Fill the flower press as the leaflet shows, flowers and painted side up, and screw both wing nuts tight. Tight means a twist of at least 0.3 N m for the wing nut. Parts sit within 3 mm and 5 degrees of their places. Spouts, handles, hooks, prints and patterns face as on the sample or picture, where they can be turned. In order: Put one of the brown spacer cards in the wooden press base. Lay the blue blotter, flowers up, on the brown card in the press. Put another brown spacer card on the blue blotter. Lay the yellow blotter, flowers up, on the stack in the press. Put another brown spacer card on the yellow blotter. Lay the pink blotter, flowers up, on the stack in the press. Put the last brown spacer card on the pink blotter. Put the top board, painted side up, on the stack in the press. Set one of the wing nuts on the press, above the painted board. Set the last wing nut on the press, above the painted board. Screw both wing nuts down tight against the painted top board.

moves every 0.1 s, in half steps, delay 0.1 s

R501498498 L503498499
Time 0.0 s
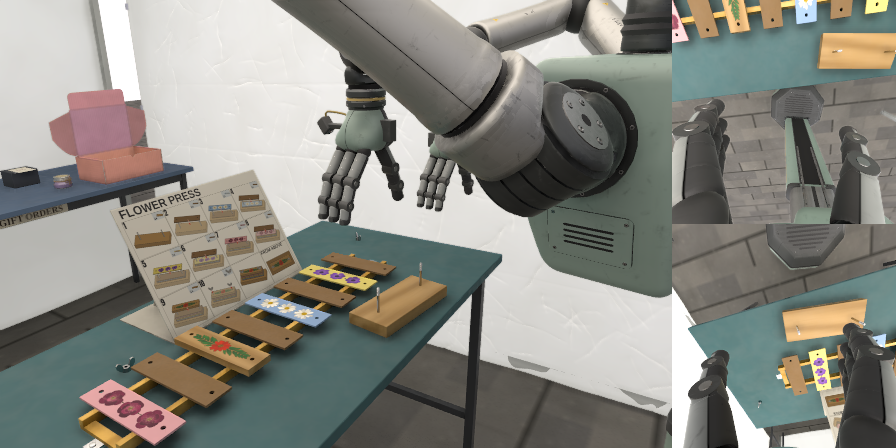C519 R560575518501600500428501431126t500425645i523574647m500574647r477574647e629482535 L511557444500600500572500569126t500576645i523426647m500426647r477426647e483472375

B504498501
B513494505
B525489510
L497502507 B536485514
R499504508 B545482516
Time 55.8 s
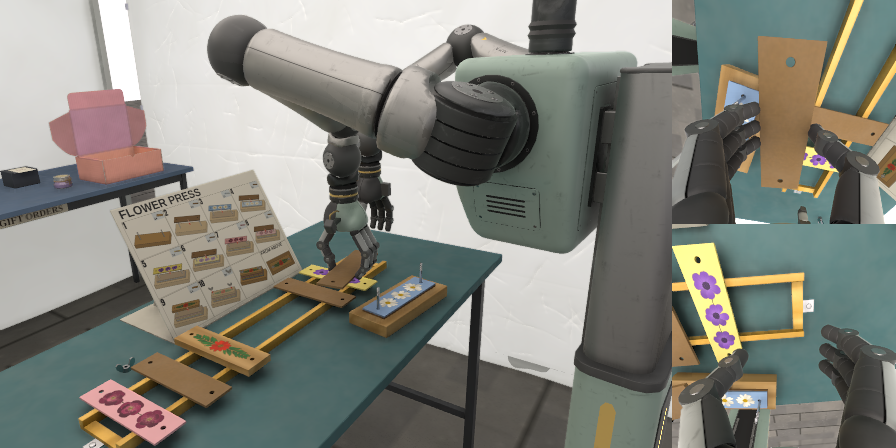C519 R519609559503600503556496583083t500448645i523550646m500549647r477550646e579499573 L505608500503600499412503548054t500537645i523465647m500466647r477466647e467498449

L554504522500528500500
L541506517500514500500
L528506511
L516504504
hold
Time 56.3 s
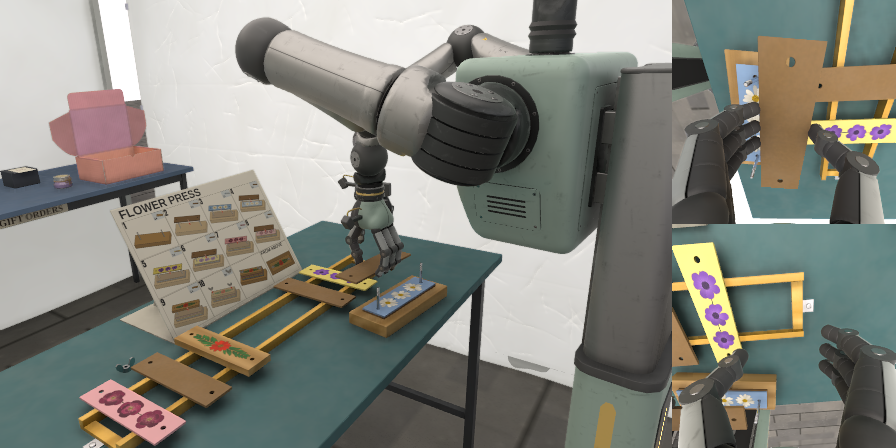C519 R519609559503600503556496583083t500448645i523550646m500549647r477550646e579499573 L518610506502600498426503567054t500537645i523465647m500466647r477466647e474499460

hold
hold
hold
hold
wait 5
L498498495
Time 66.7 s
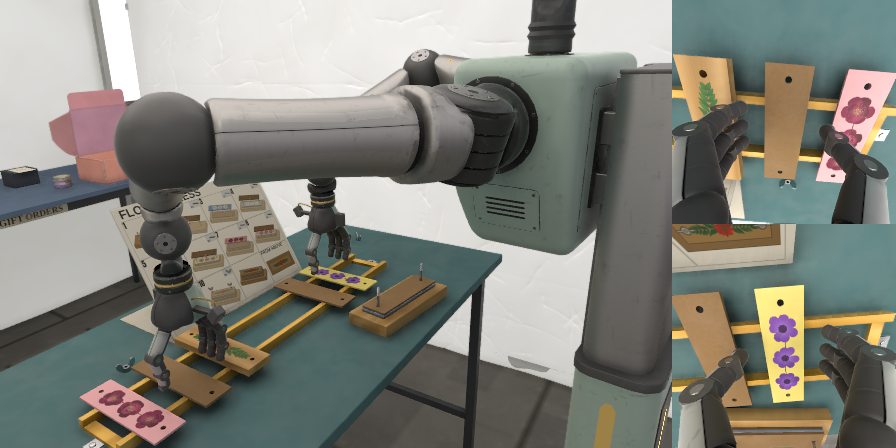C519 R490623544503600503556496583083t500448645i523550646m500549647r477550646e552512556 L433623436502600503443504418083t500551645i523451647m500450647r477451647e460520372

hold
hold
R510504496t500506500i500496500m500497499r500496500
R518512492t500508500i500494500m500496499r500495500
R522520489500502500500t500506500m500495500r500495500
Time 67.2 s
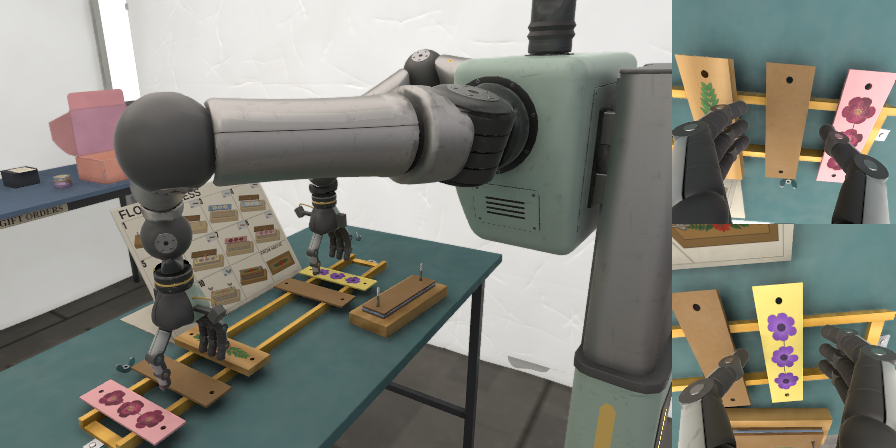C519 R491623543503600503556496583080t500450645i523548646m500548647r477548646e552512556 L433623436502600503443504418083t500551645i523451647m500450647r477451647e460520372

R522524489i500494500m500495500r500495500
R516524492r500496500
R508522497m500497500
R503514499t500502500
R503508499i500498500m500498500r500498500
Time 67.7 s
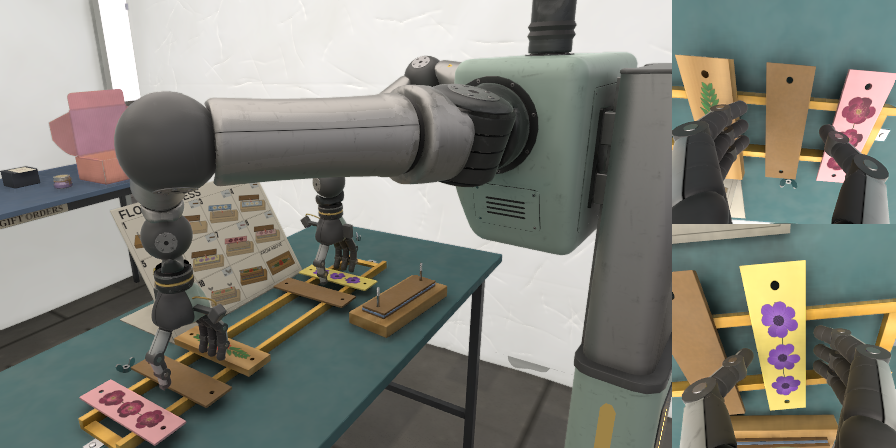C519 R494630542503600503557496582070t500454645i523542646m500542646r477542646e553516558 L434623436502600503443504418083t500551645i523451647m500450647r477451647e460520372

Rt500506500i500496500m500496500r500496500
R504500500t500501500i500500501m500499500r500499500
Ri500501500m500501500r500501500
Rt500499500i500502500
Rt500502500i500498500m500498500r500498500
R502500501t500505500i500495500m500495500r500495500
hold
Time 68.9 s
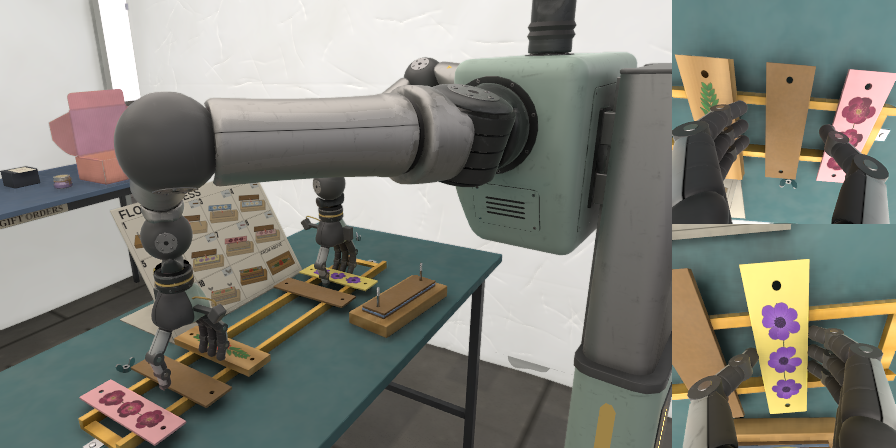C519 R494630541503600503557496582055t500462645i523535647m500534647r477534647e553516558 L434623436502600503443504418083t500551645i523451647m500450647r477451647e460520372

R502460501t500512498i500496499m500496499r500496499
R504432500500502500500
R508410497500508500500t500512498i500493499m500494499r500494499
R519416490500528500500r500493499
R529438482498546499500
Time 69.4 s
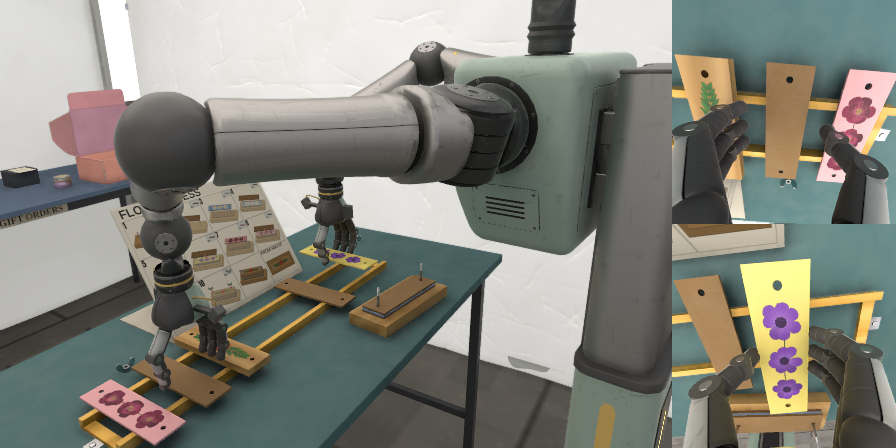C519 R495614541503600503561496579054t500463645i523535647m500535646r477535646e556508559 L434623436502600503443504418083t500551645i523451647m500450647r477451647e460520372

R535468477497558501500
R538488476499562502500
R539498477500562500500e514508514
R539500477500562500500
R538498475498562499500
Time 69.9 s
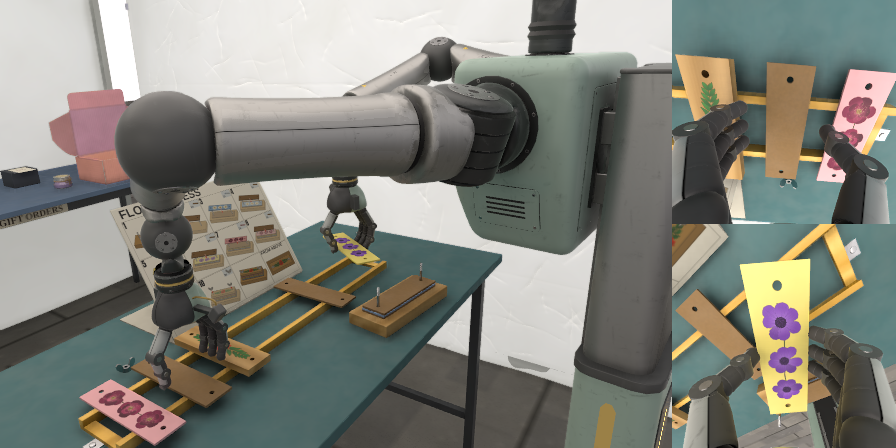C519 R505609534503600502595497531054t500463645i523535647m500535646r477534646e563506565 L434623436502600503443504418083t500551645i523451647m500450647r477451647e460520373

R538498475498562499500
R539500477500562500500e513510512
R538500476500562500500e509490504
R539498477500562500500e509490504
R539498477500562500500e513500510
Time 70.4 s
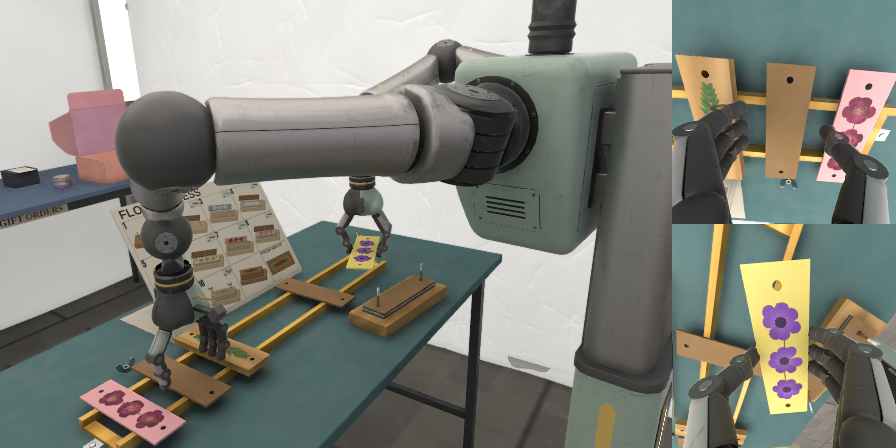C519 R514609529503600500598497479054t500463645i523535647m500535646r477534646e567507568 L434623436502600503443504418083t500551645i523451647m500450647r477451647e460520373

R538498476498558499500e513514512
R535498477499552497500e509516510
R537502478501542498500e506512507
R540506475500530500500e508508507
R537506478500516500500
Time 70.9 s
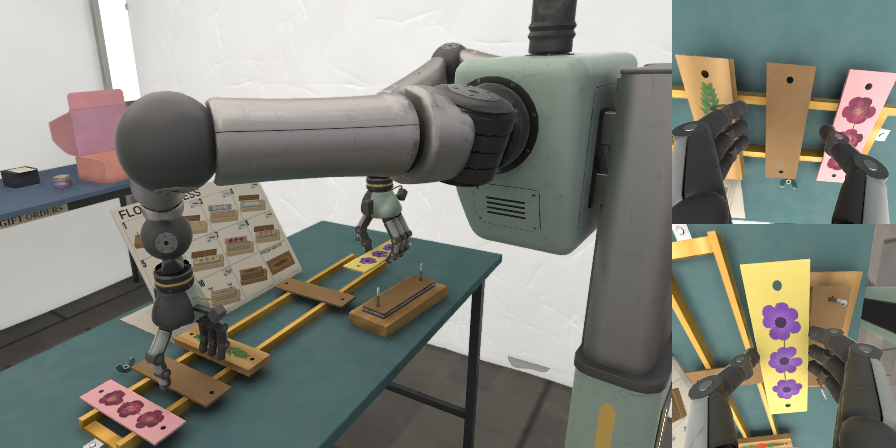C519 R524609522503600499577497437054t500463645i523535647m500535646r477534646e570509570 L434623436502600503443504418083t500551645i523451647m500450647r477451647e460520373

R528506483
R515504491
hold
hold
hold
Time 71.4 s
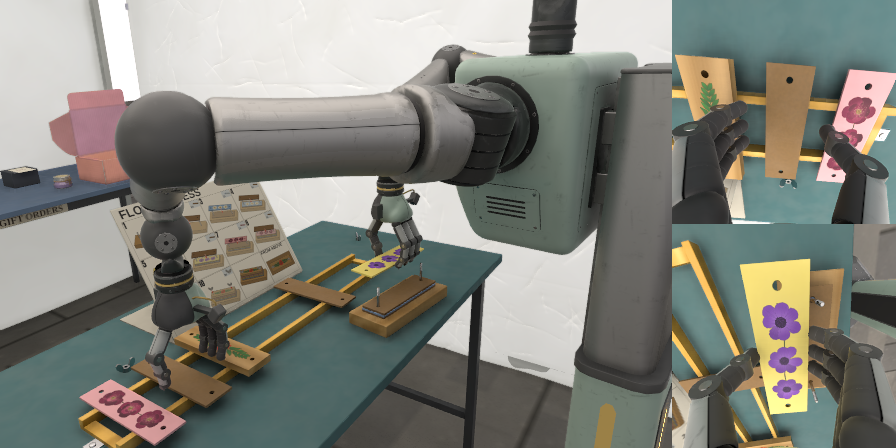C519 R528610519503600499574497433054t500463645i523535647m500535646r477534646e570510571 L434623436502600503443504418083t500551645i523451647m500450647r477451647e460520373

R504498500
hold
hold
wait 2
R506500490 L494504504t500494500i500503500m500503500r500503500
R512500477 L487510510t500493500i500505500m500505500r500505500
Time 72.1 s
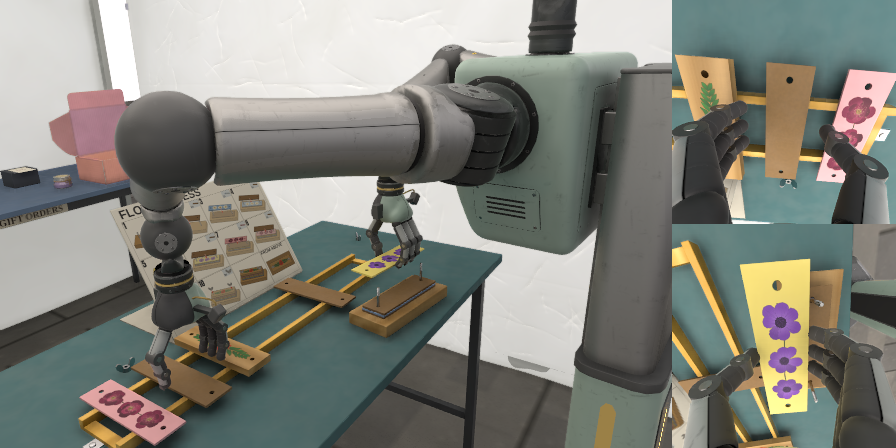C519 R528610519503600499574497433054t500463645i523535647m500535646r477534646e570510571 L433623437502600503443504418082t500551645i523451647m500451647r477451647e459520373

R517500464 L484518513
R520500456e475490481 L484522513t500497500i500505500m500505500r500505500
R519502458e473478476 L490522509t500499500i500504500m500504500r500504500
R516504466498500499500e478488480 L497518503
R512504477e487500490 L502514501t500498500m500502500e498516504
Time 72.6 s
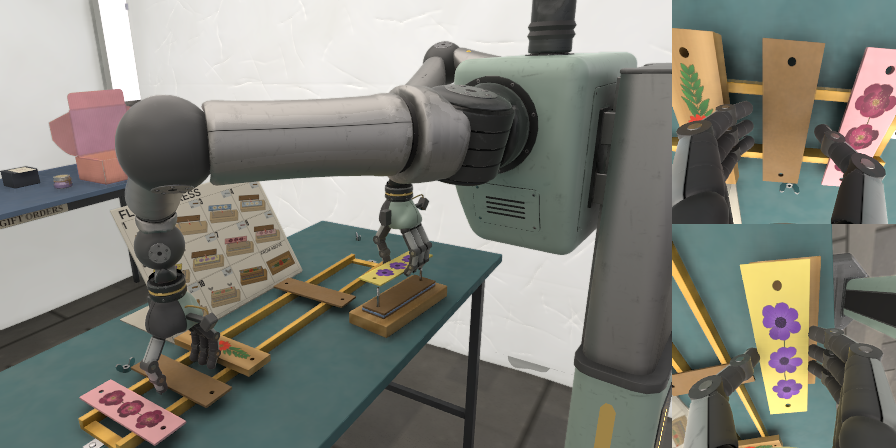C519 R532611509503600500575497433054t500463645i523535647m500535646r477534646e565508567 L429629439502600503443504418071t500545645i523457647m500457647r477457647e457521378

R509506489e493504495 L504506500t500499500i500502500m500502500r500502500e497518501
R506510496 L503502499499500502500t500495500i500504500m500504500r500504500
R503514499 Lt500500499i500501500m500501500r500500499
R503514499 Lt500499500i500499500r500499500
R503514499
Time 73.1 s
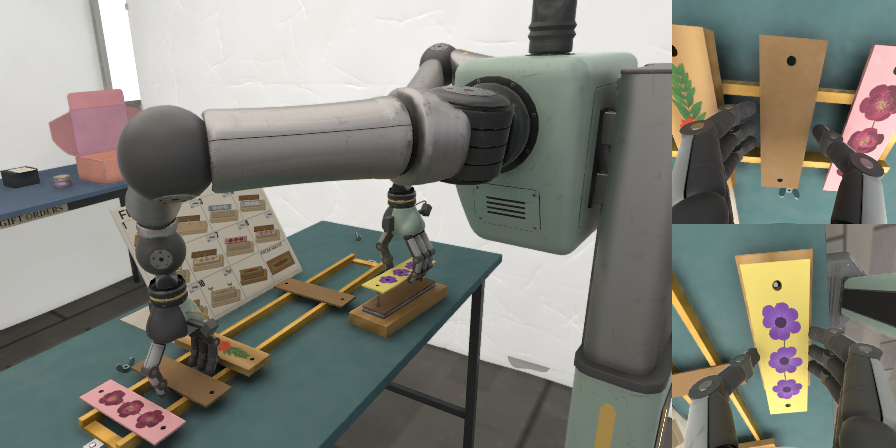C519 R533615507503600499575497433054t500463645i523534647m500535646r477534646e562510565 L429630439501600503443503418066t500543645i523460647m500460647r477459646e457524378

Li500499500m500499500
hold
hold
R504512502
R504524502
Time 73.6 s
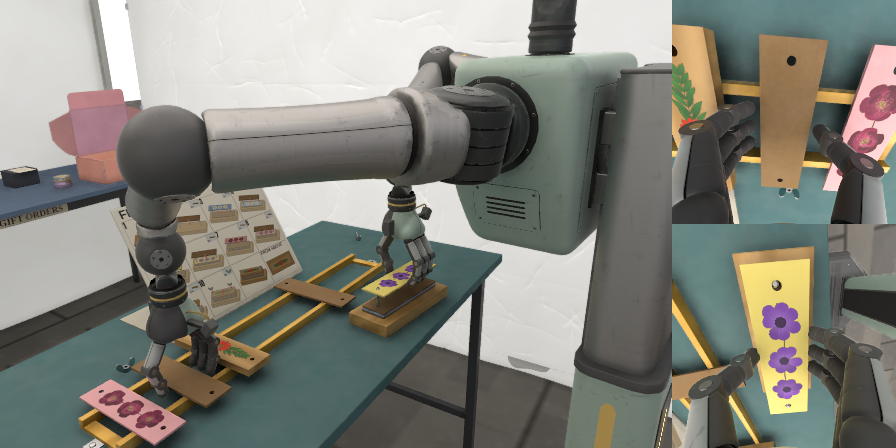C519 R533617507503600499575497433053t500463645i523534647m500535646r477534646e562512565 L429630439501600503443503418067t500543645i523459647m500459647r477458647e457523378

R504520500
hold
R501500498
R501500498
R502502501
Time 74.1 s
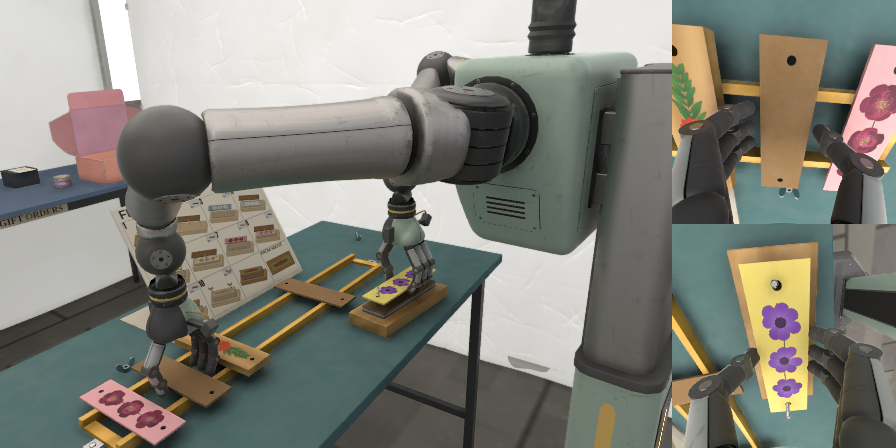C519 R533619507504600499575497434053t500463645i523534647m500535646r477534646e561514565 L429630439501600503443503418067t500543645i523459647m500459647r477458647e457523378

R501504503
R502514501
R504524500
R504524500
R504518500
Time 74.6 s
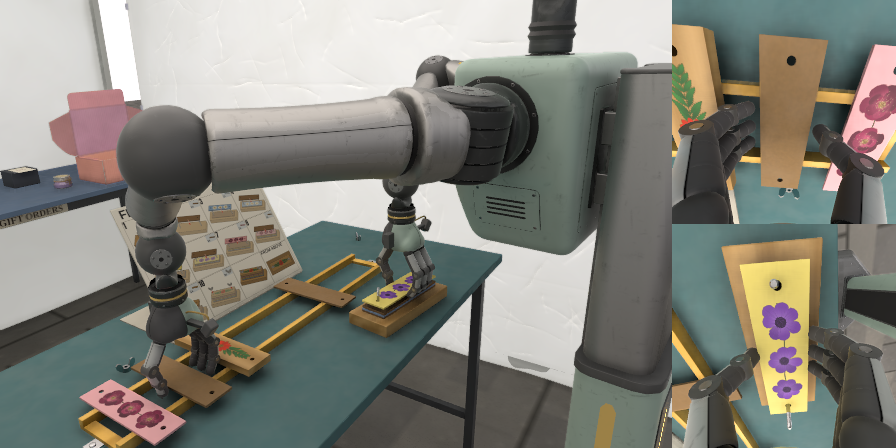C519 R533623507503600499575496433053t500463645i523534647m500535646r477534646e561516565 L429630439501600503443503418067t500543645i523459647m500459647r477458647e457523378

hold
hold
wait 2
R502500501t500506500i500497500m500497500r500497500 Lt500497500i500503500m500503500r500503500
R502502501t500499500i500499500m500500501r500499500 Lt500493500i500505500m500505500r500507500
Ri500501500m500501500r500501500 Lt500495500r500510500
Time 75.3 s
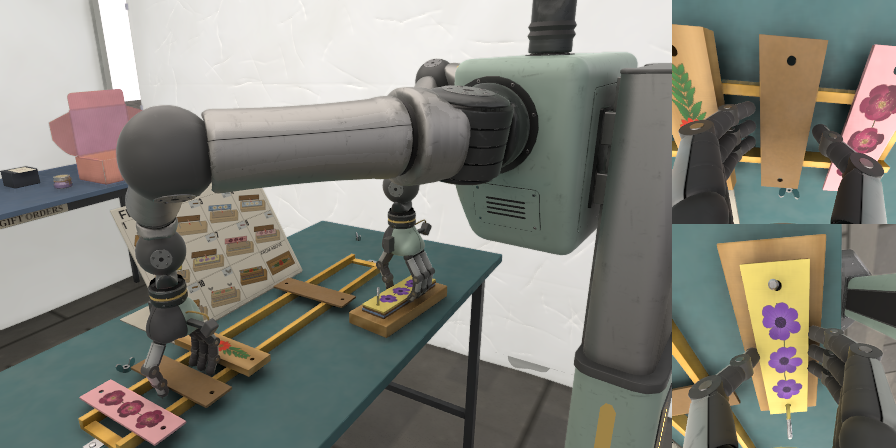C519 R533625507503600498575496434054t500463645i523535647m500535646r477535646e560518565 L429630439501600503443503418065t500542645i523460647m500460647r477459647e457523378

Lt500495500i500505500m500505500r500505500
Rt500499500i500501500m500501500r500501500 Lt500495500i500505500m500505500r500505500
R503498499i500501500m500502500r500502500 L502492501t500500499i500505500m500505500r500500499
R503492499t500495500i500506500m500505500r500506500 L504478500t500496500i500501500m500501500r500503500
R503482499t500491500i500509500m500508500r500509500 L504458500t500491498i500502499m500502499r500504499
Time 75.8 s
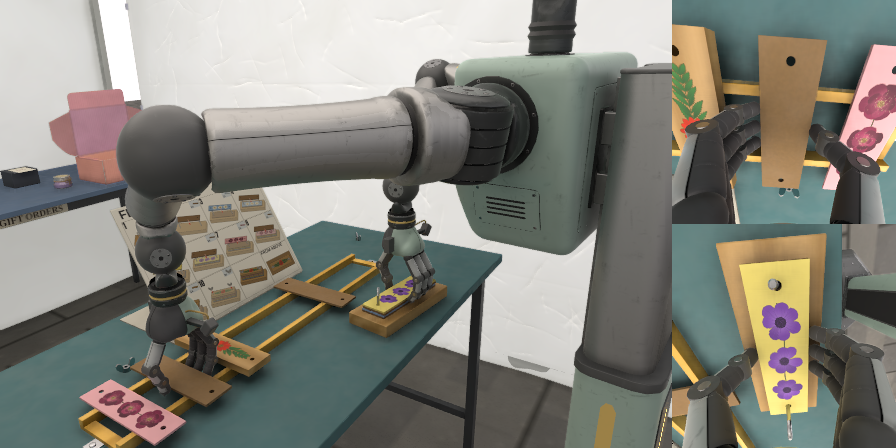C519 R533625507503600498575496433058t500461645i523536647m500537647r477537646e560518565 L429629439501600503443503418056t500539645i523466647m500466647r477466646e457523378

R504462502t500489500i500511500m500511500r500511500 L507430503500502500500t500487498i500503499m500503499r500506499
R503444503500496500500t500490500i500510500m500510500r500510500 L513408510500506500500i500504499m500504499
R505430519499482502500r500506500 L542416530500522500500i500506499m500506499r500507499
R509428536499466502500e543438515 L570436552500538500500
R511454552500452500500 L587466568498550499500
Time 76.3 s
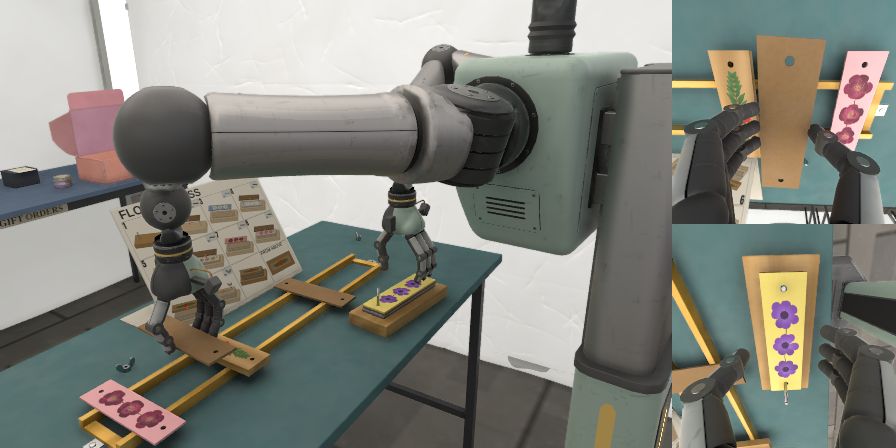C519 R534610510503600499583497444082t500449645i523549647m500549647r477549647e567506568 L437609445501600504431503428054t500537645i523465646m500465646r477466646e458517376

R511484563500444500500 L595488575498554499500e481476563
R511500565500440500500 L597500576498556499500
R511500565502438501500 L597498576500556500500
R513500564502436501500 L598500572501556498500
R513500564500436500500 L598498572501556498500
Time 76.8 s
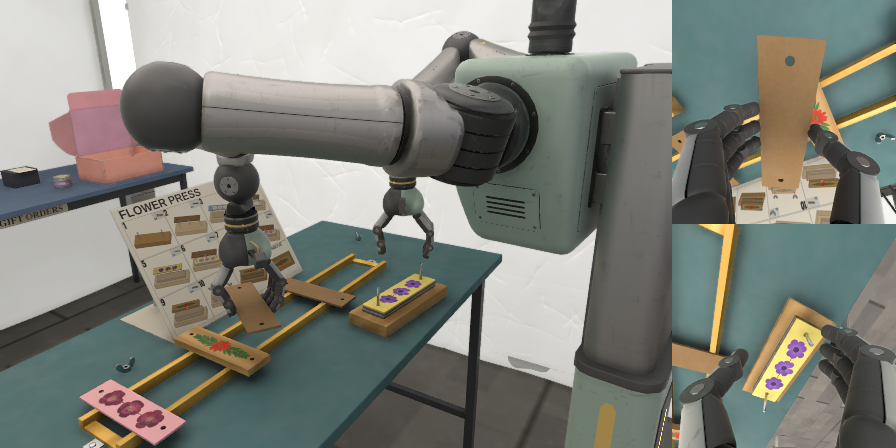C519 R536608526504600500599496490083t500448645i523550647m500549647r477549647e577503573 L460608463502600502406502467054t500537645i523465646m500465646r477466646e454513391

R513502564499438502500e543492515 L597498574501556498500e494486605
R513502564499438502500 L597498576500556500500e499486610
R512500565502438501500 L597498574500554500500e508488613
R511500563502438501500 L597498574500554500500e515494616
R511500558502442501500 L596498573501556498500e526492616
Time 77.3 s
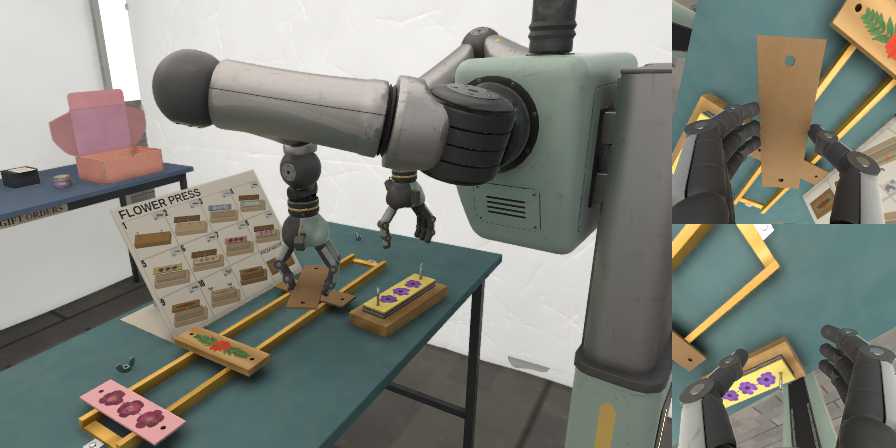C519 R539609544503600502588496547083t500448645i523550647m500549647r477549647e590501577 L486608483503600500402503519054t500537645i523465646m500465646r477466646e454510419

R511500554500446500500 L596500571501556498500
R510500545501454498500 L590498566502552501500
R507498535503464499500e519508508 L583498562502546501500
R505498524502474501500e516516509 L570502552500534500500
R503500514500482500500e510514506 L557506540501520498500
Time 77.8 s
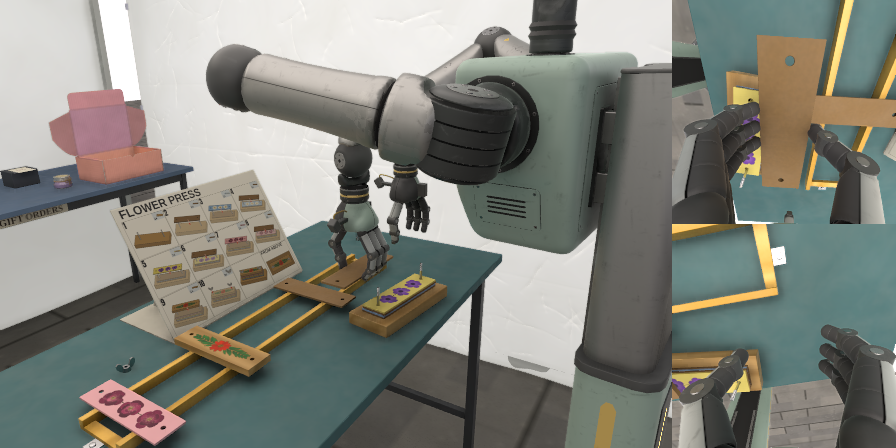C519 R541609556503600503561496579083t500448645i523550647m500549647r477549647e598500579 L510609501502600498422503562054t500537645i523465646m500465646r477466646e463508449

R502500505e503510503 L539506527501510498500
R501498498 L524506516
R500496496502500501500 L510502506
L504500500
R499498497
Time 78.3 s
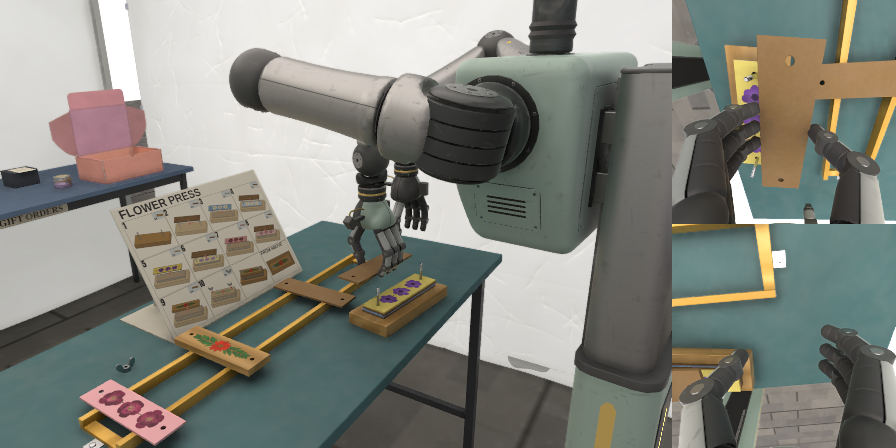C519 R541609558503600503557496582083t500448645i523550647m500549647r477549647e600502581 L518610507503600498426503567054t500537645i523465646m500465646r477466646e470510459

hold
hold
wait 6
R498498495 L498500495
hold
L498500495
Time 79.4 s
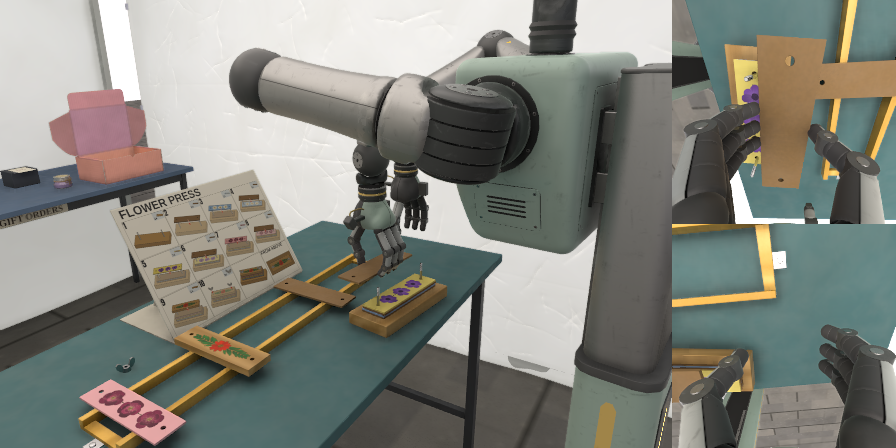C519 R541609558503600503557496582083t500448645i523550647m500549647r477549647e599502580 L518610507503600498426503567054t500537645i523465646m500465646r477466646e470510459

hold
R502498496
L503498497
L510498496
L523500492502500501500
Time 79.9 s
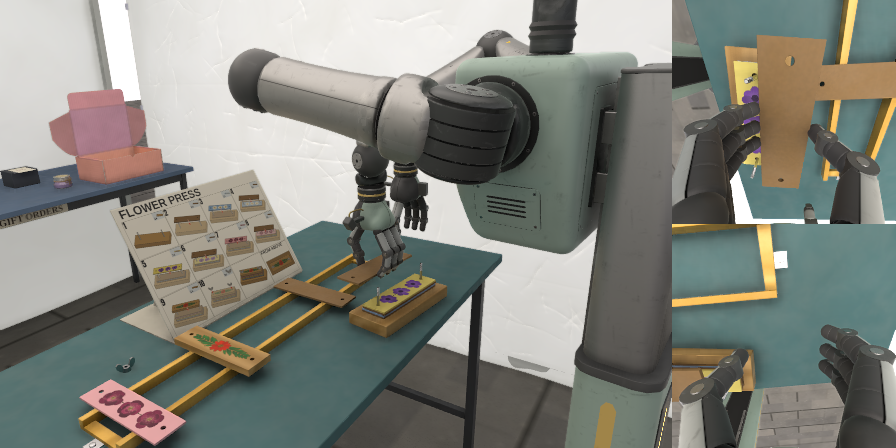C519 R541609558503600503557496582083t500448645i523550647m500549647r477549647e599502580 L518610506503600498426503567054t500537645i523465646m500465646r477466646e470510459

L538500487502502501500
L547500485
L546502486502502501500
L539504490
L523504490
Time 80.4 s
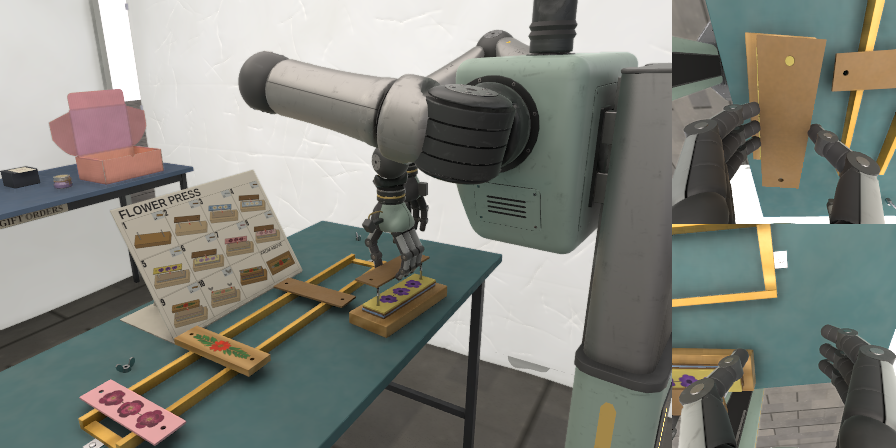C519 R541609558503600503557496582083t500448645i523550647m500549647r477549647e599502580 L529611504502600500427502568054t500537645i523465646m500465646r477466646e473511463

L512506492
L504508495
L502512496
L501514498
L501514498
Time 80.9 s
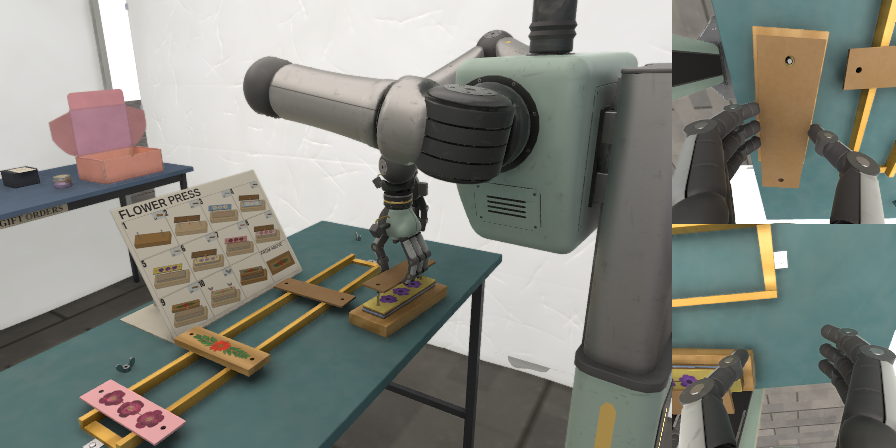C519 R541609558503600503557496582083t500448645i523550647m500549647r477549647e599502580 L531614503502600499427502568054t500537645i523465646m500465646r477466646e474514466

L501508498
hold
hold
L501512498e501504503
L503524499e500512504
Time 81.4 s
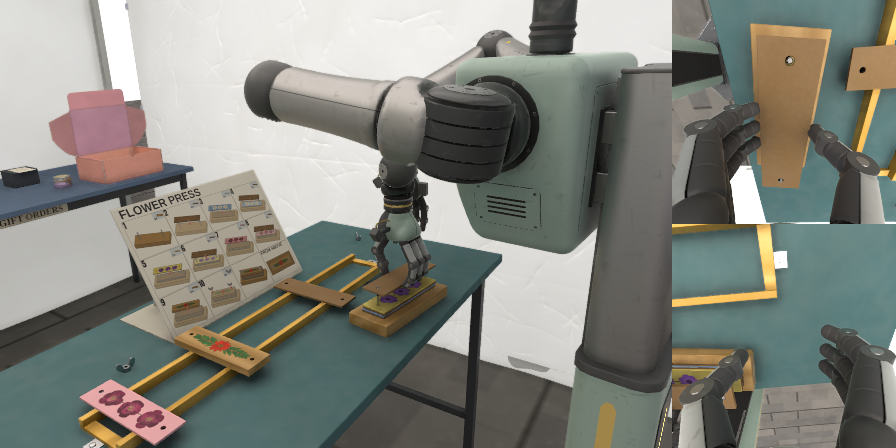C519 R541609558503600503557496582083t500448645i523550647m500549647r477549647e599502580 L531616503502600500427502568054t500537645i523465646m500465646r477466646e474514466

L502520496e499512502
L500508494
L498504495
hold
L498500499
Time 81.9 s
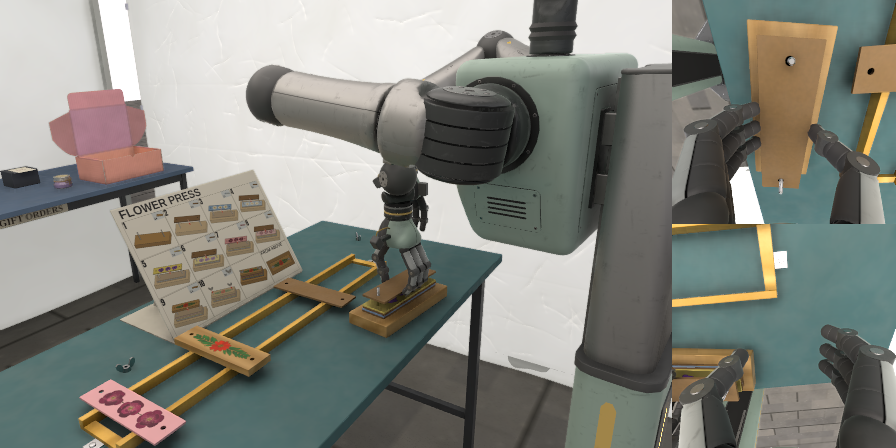C519 R541609558503600503557496582083t500448645i523550647m500549647r477549647e599503580 L531619503502600499427502568054t500537645i523465646m500466646r477466646e475516467

L500502500
L501512498
L502520496
L502518496
L501512498
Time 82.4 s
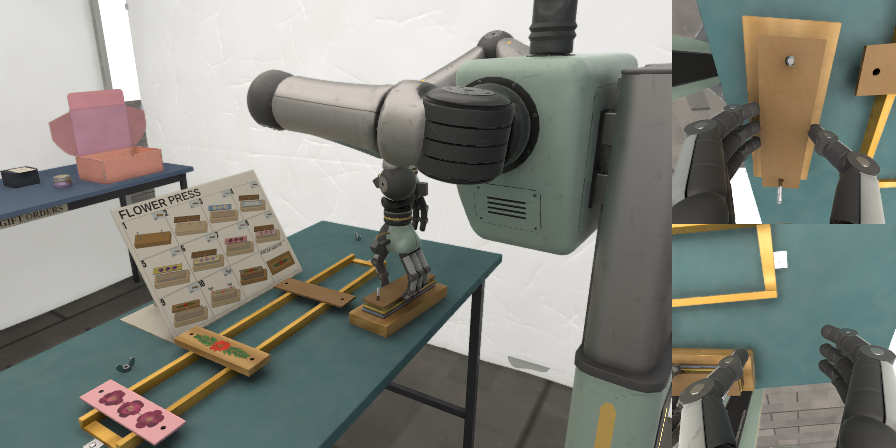C519 R541609558503600503557496582083t500448645i523550647m500549647r477549647e599503580 L531623503502600499427502568054t500537645i523465646m500466646r477466646e475518467

hold
L500500496
L500500496
hold
Lt500492499i500504500m500504500r500506499
Lt500497500i500501500m500501500r500502500
L501502498t500501500i500499500m500499500r500499500
hold
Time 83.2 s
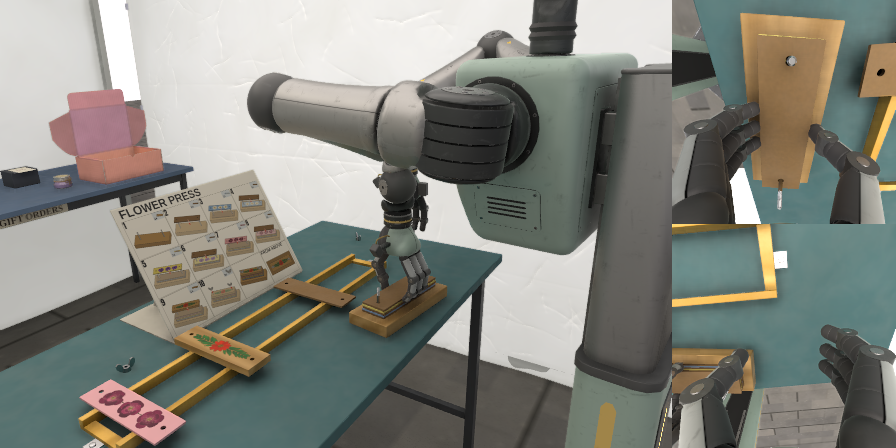C519 R541609558503600503557496582083t500448645i523550647m500549647r477549647e599503580 L531624503502600499427502568055t500537645i523465646m500465646r477466646e475519467

Lt500501500i500499500m500499500r500499500
Lt500501500i500499500m500499500r500499500
Lt500503500i500497500m500497500r500497500
Lt500507500i500494500m500493500r500492500
Lt500510500i500490500m500490500r500490500
Lt500511500i500489500m500489500r500488500
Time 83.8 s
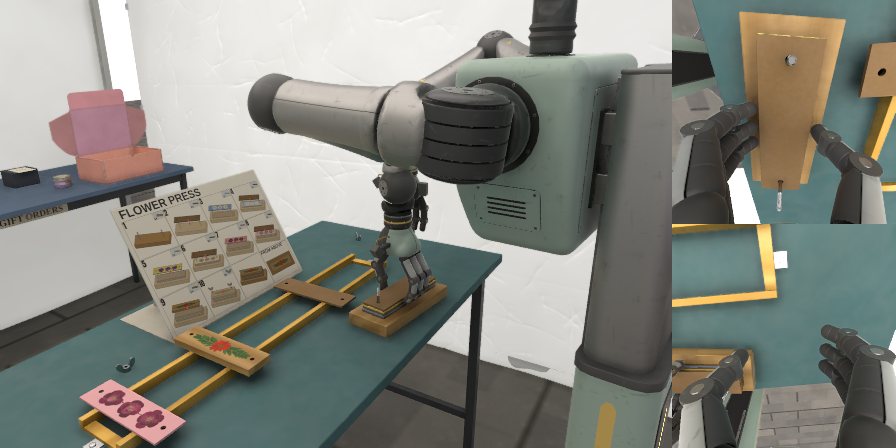C519 R541609558503600503557496582083t500448645i523550647m500549647r477549647e599503580 L531624503502600499427502568068t500544645i523459646m500458646r477458646e475520467

Lm500492500
Li500495500m500495500
hold
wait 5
L499496497
L499492497
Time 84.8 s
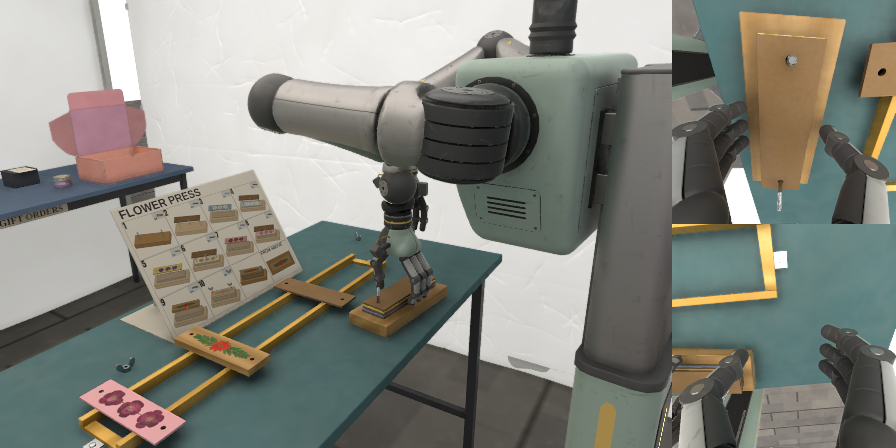C519 R541609558503600503557496582083t500448645i523550647m500549647r477549647e599503580 L531624503502600499427502568083t500551645i523450646m500450646r477450646e475520467

L500482496
L502462496
L498442495
L475434477500488500500e476450462
L446438457500474500500e465430436
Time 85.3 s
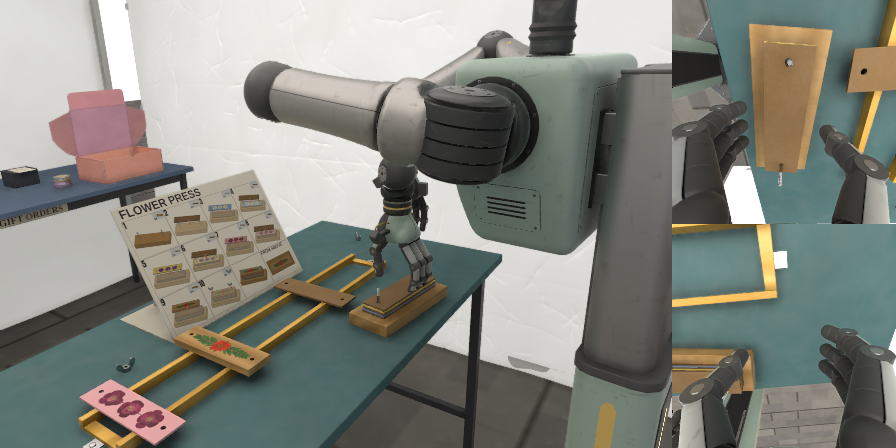C519 R541609558503600503557496582083t500448645i523550647m500549647r477549647e599503580 L530615502502600500426502567083t500551645i523450646m500450646r477450646e474515466

L424460437501464498500e449446408
L410486425501460498500e442482392
L405500420498456499500
L406500423498456499500
L408500424500456500500
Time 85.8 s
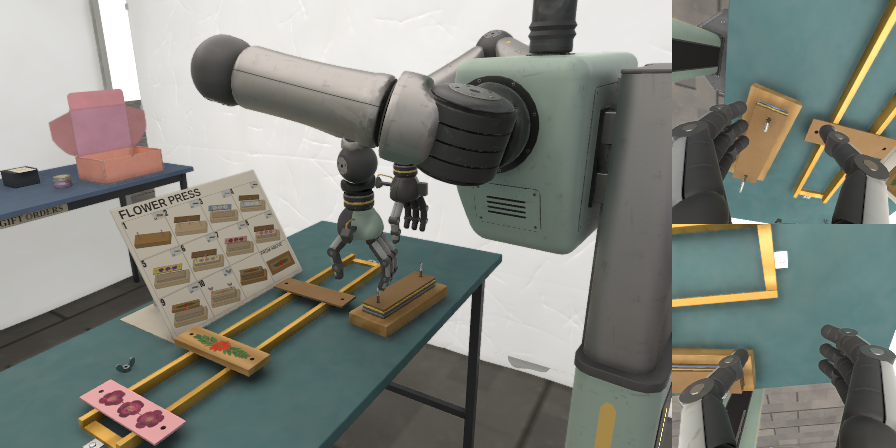C519 R541609557503600503557496582083t500448645i523550647m500549647r477549647e599502580 L508608485503600500407503537083t500551645i523450646m500450646r477450646e461505441

L406500423499456502500e470508371
L407500421497456501500e482508374
L408500424500456500500e495510375
L408500424500456500500e504514379
L408500424500456500500e512516384
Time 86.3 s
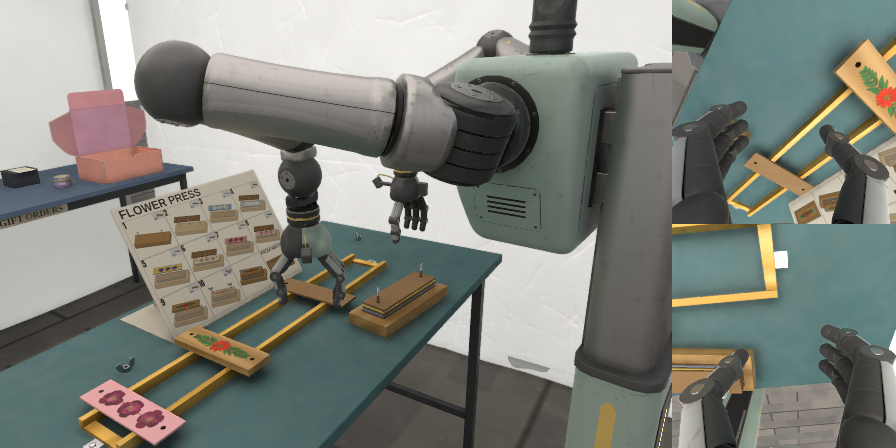C519 R541609557503600503557496582083t500448645i523550647m500549647r477549647e599502580 L482608465503600502400503496083t500551645i523450646m500450646r477450646e454508405

L410500425500458500500
L410500425497458501500
L410498425497456501500
L409498426499456502500
L408500424499456502500
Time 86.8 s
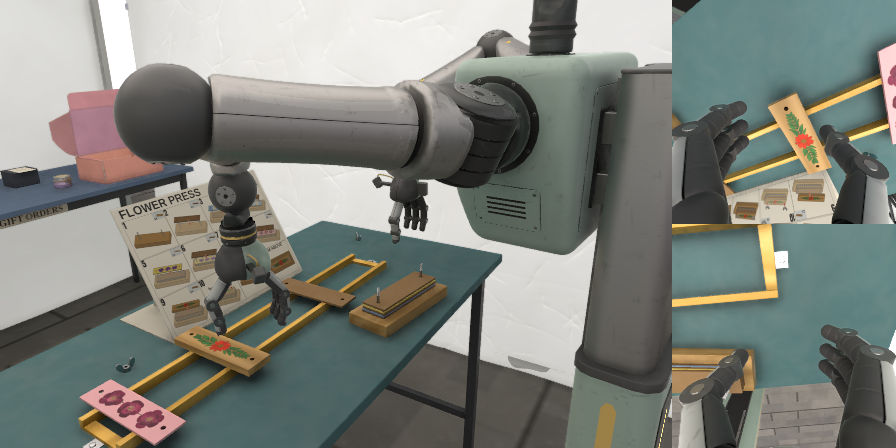C519 R541609557503600503557496582083t500448645i523550647m500549647r477549647e599502580 L456609445503600503410504456083t500551645i523450646m500450646r477450646e459513376

L410500425499456502500e522512455
L409502426500456500500e518514466
L412506430500460500500
L421522434497466501500
L429536441499472502500
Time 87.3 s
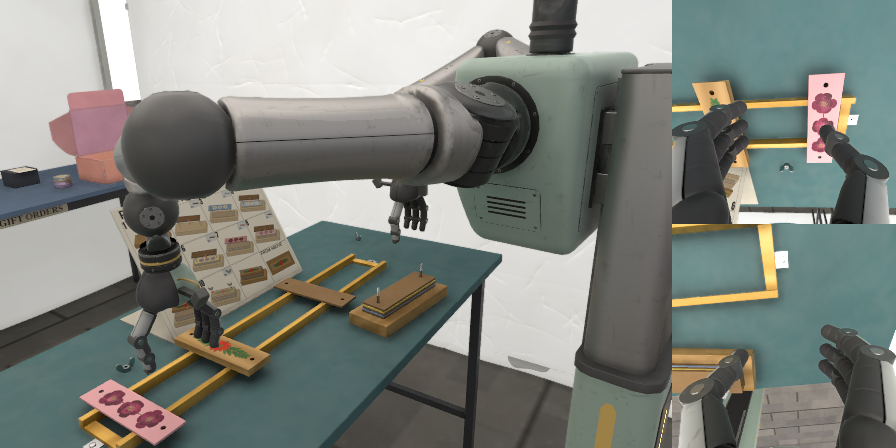C519 R541609557503600503557496582083t500448645i523550647m500549647r477549647e599502580 L431610425502600504434505425083t500551645i523450646m500450646r477450646e465519362

L448546457499484502500
L466546471499494502500
L481536484498498504500
L491524490
L497510497
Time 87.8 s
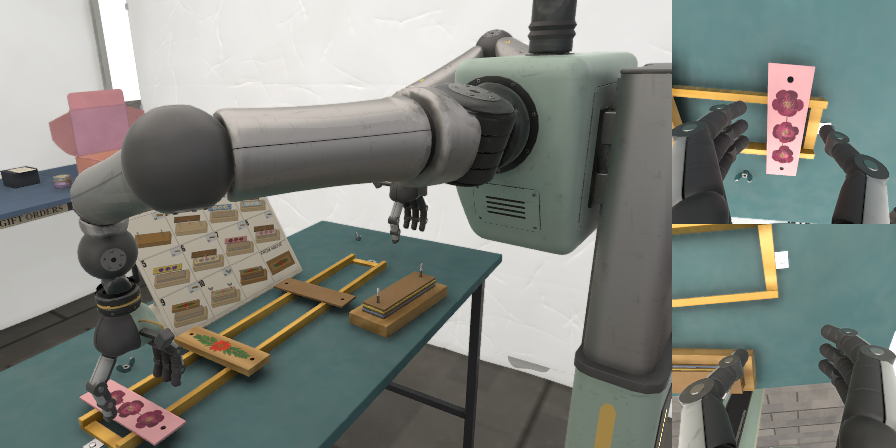C519 R541609557503600503557496582083t500448645i523550647m500549647r477549647e599502580 L419622416501600503443504418084t500551645i523450646m500450646r477450646e465522363

L501502498
hold
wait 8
L506498502
hold
L506496502
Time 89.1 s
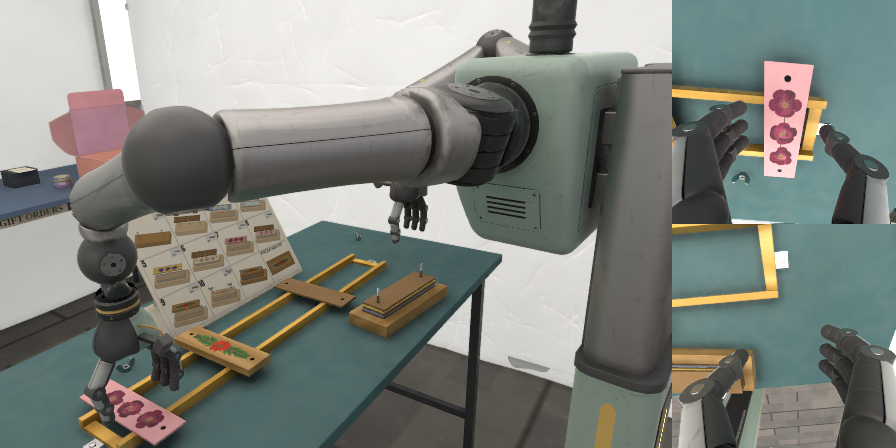C519 R541609557503600503557496582083t500448645i523550647m500549647r477549647e599502580 L419623416501600503443503418084t500551645i523450646m500450646r477450646e464522363

L504496502
hold
Lt500496500i500501500m500501500r500501500
L496502505t500493500i500505500m500505500r500505500
L490510509
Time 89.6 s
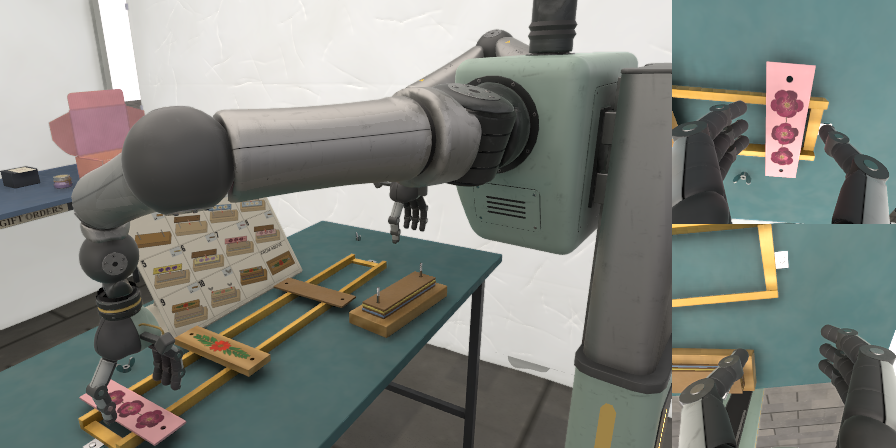C519 R541609557503600503557496582083t500448645i523550647m500549647r477549647e599502580 L419623417501600503443503418080t500549645i523451646m500451646r477451646e464522364

L484516513t500497500i500505500m500505500r500505500
L484522513i500505500m500505500r500505500
L490522509
L498520504t500498500
L502514501t500502500i500501500m500501500r500501500
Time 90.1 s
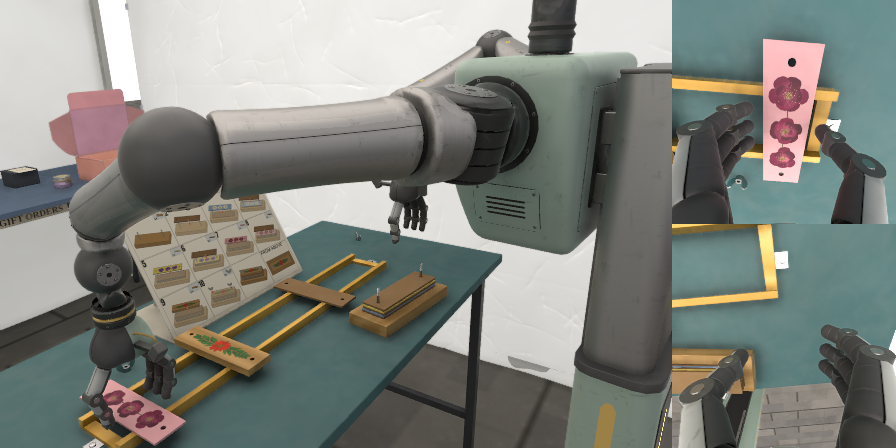C519 R541609557503600503557496582083t500448645i523550647m500549647r477549647e599502580 L415628419501600503443503418071t500546645i523458646m500458646r477458646e461523369

L503508499t500497500i500503500m500503500r500503500
Lt500499500i500501500m500501500r500501500
Lt500498500
Lt500498500i500499500m500499500r500499500
hold
Lt500499500i500501500m500501500r500501500
L504500502t500496500i500505500m500505500r500505500
Lt500493500
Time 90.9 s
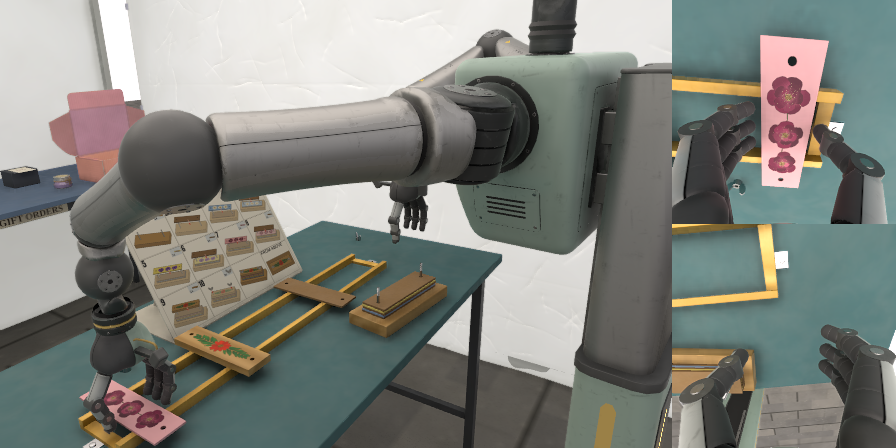C519 R541609557503600503557496582083t500448645i523550647m500549647r477549647e599502580 L415630419501600503443503418067t500544645i523459646m500459646r477459646e461524370

L503498499t500494500i500505500m500505500r500505500
L503496499t500495500i500505500m500505500r500505500
L503494499t500495500i500505500m500505500r500505500
L502492501t500499500i500501500m500501500r500501500
L502482501t500494499i500501500m500501500r500501500
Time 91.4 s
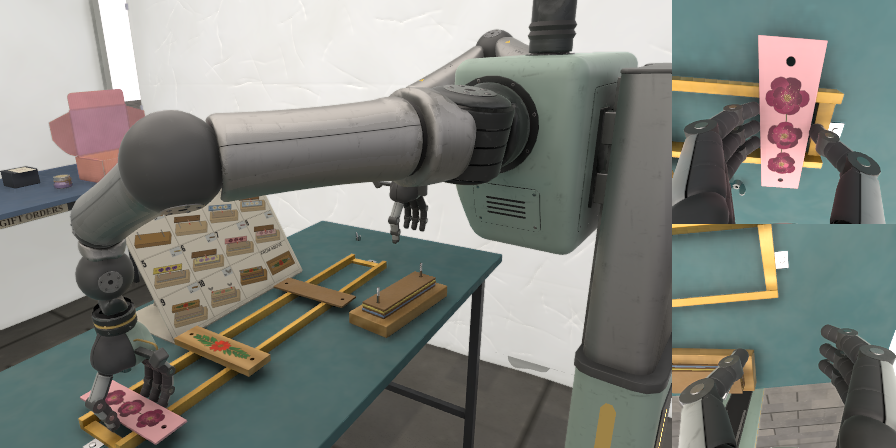C519 R541609557503600503557496582083t500448645i523550647m500549647r477549647e599502580 L415630419501600503443503418056t500538645i523465647m500465647r477465647e461524370

L504466502t500489498i500503499m500503499r500503499
L506438502t500488498i500505499m500505499r500505499
L510412506500504500500t500488498i500506499m500506499r500506499
L533414526501516498500i500507499m500507499
L560432550501528498500
